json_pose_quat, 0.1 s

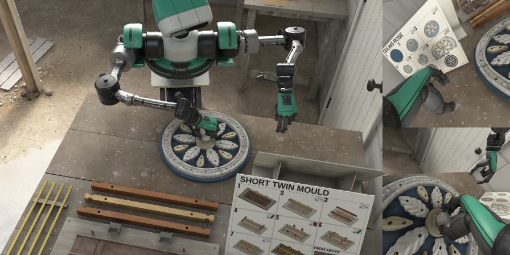R 477 88 67, 0 -1 -100, -29 96 -1, 29, tips 14 25 124, 24 69 125, 6 68 125, -10 40 60, -21 40 55. L 470 381 111, -1 -1 -100, -100 0 1, 49, tips 15 -14 125, 24 -79 125, 6 -79 125, -10 -40 66, -21 -40 59. Base. Camera 1579 -47 1309, -68 5 -73, 5 100 1
{"right": {"position": [0.477, 0.088, 0.067], "rotation": [0.000, 0.145, -0.989, 0.004], "gripper": 0.029, "thumb": [0.014, 0.025, 0.124], "index": [0.024, 0.069, 0.125], "middle": [0.006, 0.068, 0.125], "ring": [-0.010, 0.040, 0.060], "little": [-0.021, 0.040, 0.055]}, "left": {"position": [0.470, 0.381, 0.111], "rotation": [0.007, 0.706, -0.708, 0.002], "gripper": 0.049, "thumb": [0.015, -0.014, 0.125], "index": [0.024, -0.079, 0.125], "middle": [0.006, -0.079, 0.125], "ring": [-0.010, -0.040, 0.066], "little": [-0.021, -0.040, 0.059]}, "base": [0.000, 0.000, 0.000]}

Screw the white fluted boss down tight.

{"right": {"position": [0.477, 0.087, 0.066], "rotation": [0.003, -0.094, -0.996, 0.000], "gripper": 0.014, "thumb": [0.017, 0.043, 0.119], "index": [0.023, 0.060, 0.123], "middle": [0.006, 0.058, 0.122], "ring": [-0.010, 0.040, 0.058], "little": [-0.021, 0.040, 0.054]}, "left": {"position": [0.470, 0.381, 0.112], "rotation": [0.006, 0.706, -0.708, 0.002], "gripper": 0.050, "thumb": [0.015, -0.015, 0.125]}}
